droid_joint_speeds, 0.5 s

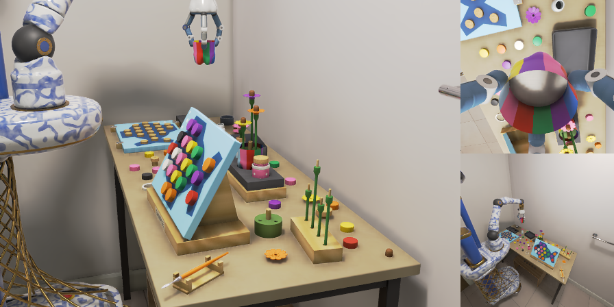R joints -34 32 -42 78 22 78 35, 562 67 353, -1 1 -100, 73 -68 -1, 65, tips 0 -40 147, 35 21 147, -36 20 147. Torso joints 572. Base. Camera 125 -1608 535, 28 91 -30, 95 -30 -1

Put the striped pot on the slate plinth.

[0.00, 0.00, 0.00, 0.00, 0.00, 0.00, 0.01, 0.64, 0.000, 0.000, 0.000, 0.000, 0.000, 0.000, 0.000, 0.000, 0.000, 0.000, 0.000, 0.032, 0.000]
